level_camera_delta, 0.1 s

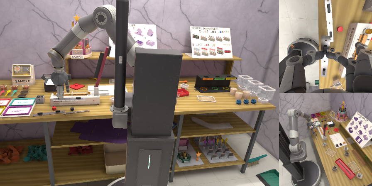R -453 607 1260, -1 100 8, -21 -8 97, 4, tips 0 -16 159, 30 100 174, 0 11 160, -30 94 176. Base. Camera 739, 3 40 92, 100 -7 0

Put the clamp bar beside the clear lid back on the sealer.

R487500558501500501496t500510494i500500500m500486491r500501500 B500500500
